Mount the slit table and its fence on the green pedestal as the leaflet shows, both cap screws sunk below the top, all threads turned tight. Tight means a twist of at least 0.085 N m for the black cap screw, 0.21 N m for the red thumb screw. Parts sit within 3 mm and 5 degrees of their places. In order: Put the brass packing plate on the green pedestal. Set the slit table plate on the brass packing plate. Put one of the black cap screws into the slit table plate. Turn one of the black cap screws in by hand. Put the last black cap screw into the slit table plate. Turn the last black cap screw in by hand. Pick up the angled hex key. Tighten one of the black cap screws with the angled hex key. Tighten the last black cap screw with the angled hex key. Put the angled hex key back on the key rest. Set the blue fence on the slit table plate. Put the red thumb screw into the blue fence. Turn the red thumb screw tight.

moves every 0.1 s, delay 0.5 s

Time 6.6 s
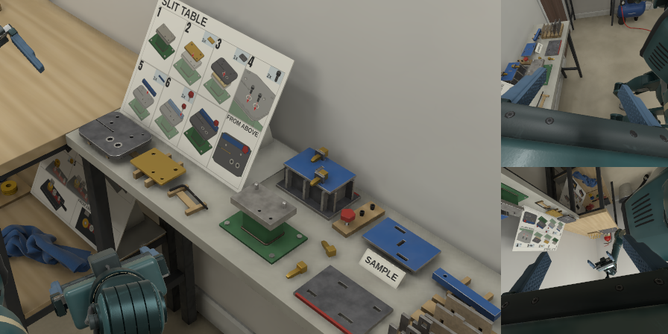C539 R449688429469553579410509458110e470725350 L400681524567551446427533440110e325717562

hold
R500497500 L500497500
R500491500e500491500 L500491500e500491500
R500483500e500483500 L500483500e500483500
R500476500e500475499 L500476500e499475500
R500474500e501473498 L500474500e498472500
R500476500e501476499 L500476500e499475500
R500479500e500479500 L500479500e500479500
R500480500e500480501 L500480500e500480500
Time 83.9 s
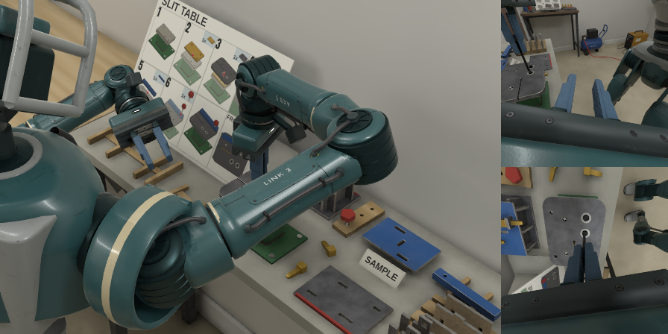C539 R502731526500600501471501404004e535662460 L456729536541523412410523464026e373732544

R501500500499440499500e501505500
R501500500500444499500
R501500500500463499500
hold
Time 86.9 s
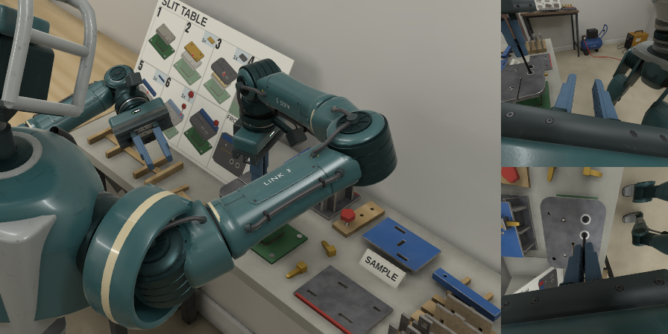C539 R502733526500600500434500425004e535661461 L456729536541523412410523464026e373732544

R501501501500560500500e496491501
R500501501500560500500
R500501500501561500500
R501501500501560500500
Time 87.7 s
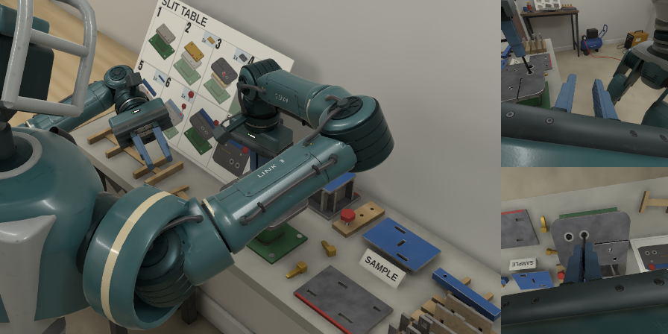C539 R503733526500600500439500579004e533655461 L456729536541523412410523464026e373732544

R500502500500556500500
R500502500500535501500
R500502500501514501500
R500502500501503500500
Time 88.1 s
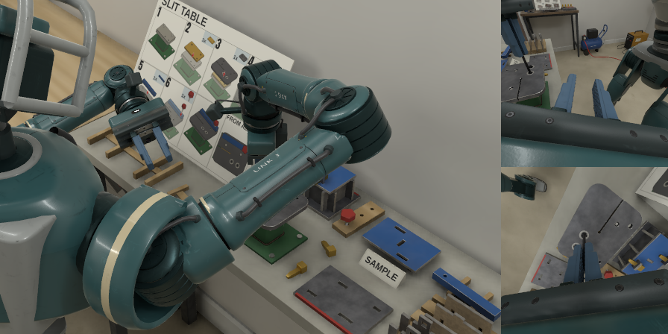C539 R503733526500600500523500597004e531651461 L456729536541523412410523464026e373732544

hold
hold
R500497500500495500500
R500493500500488500500
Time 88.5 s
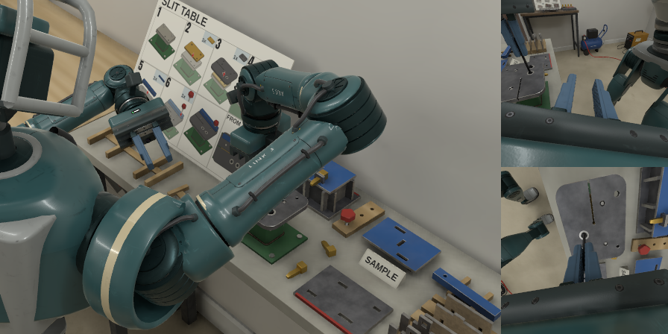C539 R503733526500600500570500572004e529648461 L456729536541523412410523464026e373732544

R500493500500469500500e503501496
R500497500500450500500e504506498
R500499501500441500500
R501500501500440499500
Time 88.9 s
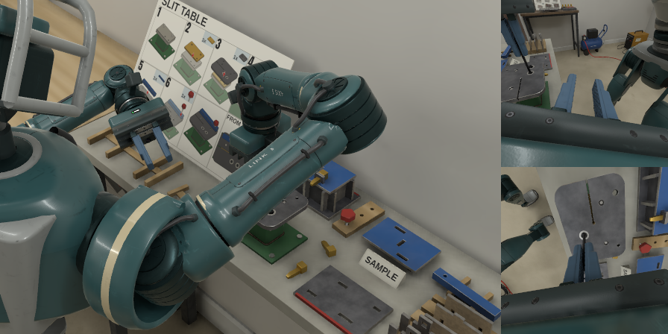C539 R503733526500600500569500573004e529648461 L456729536541523412410523464026e373732544

R500500501501439499500
R499500501501440499500e504508500
R500500501500440499500
R500500501500439499500
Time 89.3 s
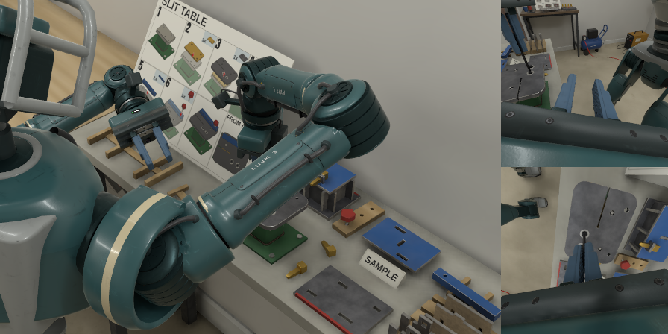C539 R503731526499600500514500599004e531651460 L456729536541523412410523464026e373732544

R499500500500440499500
R499500500500439499500e502506500
R499500500500439500500
R499500500500439500500
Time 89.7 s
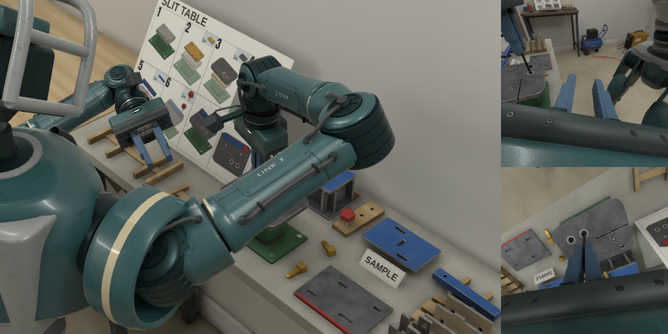C539 R503731526500600501432499573004e533655460 L456729536541523412410523464026e373732544

R499500500500439499500
R499500499500439499500e502506500
R499500499500440499500
R500500499500440499500e502504499
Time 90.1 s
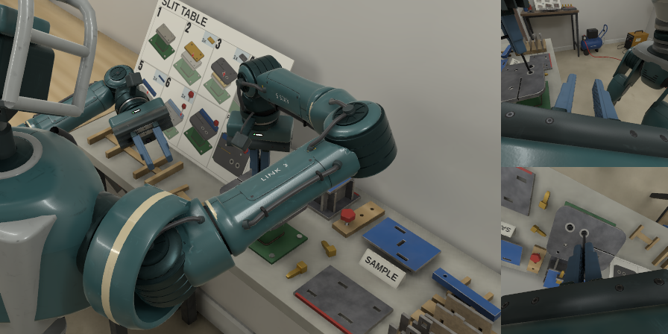C539 R502731526500600501400500494004e534658460 L456729536541523412410523464026e373732544

R500500499500439499500
R500500499500439500500
R500500499500440500500e501505500
R501501499500439499500
